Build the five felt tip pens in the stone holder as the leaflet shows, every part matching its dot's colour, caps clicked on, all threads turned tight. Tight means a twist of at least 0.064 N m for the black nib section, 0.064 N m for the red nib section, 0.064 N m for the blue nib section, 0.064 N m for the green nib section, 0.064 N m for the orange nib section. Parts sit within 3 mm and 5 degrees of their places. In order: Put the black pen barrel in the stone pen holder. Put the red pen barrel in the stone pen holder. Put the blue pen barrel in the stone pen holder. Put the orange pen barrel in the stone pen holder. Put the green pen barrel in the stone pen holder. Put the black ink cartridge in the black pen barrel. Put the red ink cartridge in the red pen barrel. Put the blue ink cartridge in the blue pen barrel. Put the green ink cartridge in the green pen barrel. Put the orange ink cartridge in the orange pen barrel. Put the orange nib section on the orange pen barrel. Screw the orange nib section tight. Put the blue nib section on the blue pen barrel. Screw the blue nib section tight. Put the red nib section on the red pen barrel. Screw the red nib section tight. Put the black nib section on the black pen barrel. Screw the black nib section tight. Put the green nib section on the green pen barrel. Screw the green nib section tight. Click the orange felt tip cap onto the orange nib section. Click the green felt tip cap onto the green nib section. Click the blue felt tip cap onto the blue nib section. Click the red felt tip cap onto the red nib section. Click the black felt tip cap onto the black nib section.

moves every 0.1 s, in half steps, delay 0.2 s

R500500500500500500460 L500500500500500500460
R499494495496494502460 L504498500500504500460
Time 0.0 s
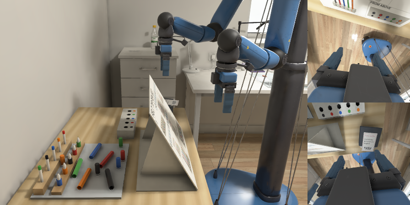C521 R516575547500600500494500600094e580533592 L564585465500600500494500600094e625550512

R494488483492484509460 L511498497497508501460
R490480469486472517500 L519498495496512502500
R487470458480460523500 L526496494496518502460
R486464453475452527460 L529496494495520501461
R485462450472450528470 L529498494495520501500
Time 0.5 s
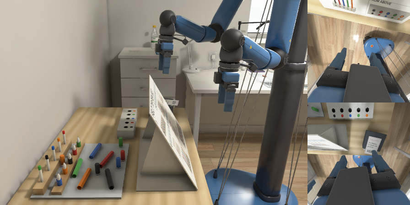C521 R513571540489599488473508596064e582534593 L568585464499600498504502600059e628550514

R485462450475452527500 L524498495497518501500
R489466452476456525500 L515498497497512501500
R491472460480464523500 L508498498497506501500
R493478473486474517500
R497486485491484508500
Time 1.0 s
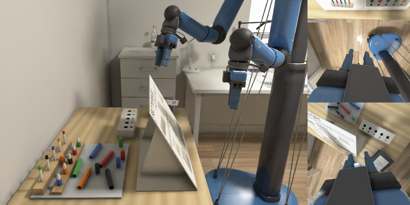C521 R510561527477588459432515572034e585536595 L574584463497600495517506598034e632550517

hold
R500500500
R500500500
hold
B502503499
B506510497
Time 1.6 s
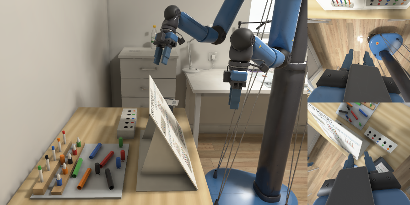C521 R510560525477586454427516566034e585537596 L574584463497600495517506598034e632550517

B512520495
B518530493
B523538490
B528545488
B531550487
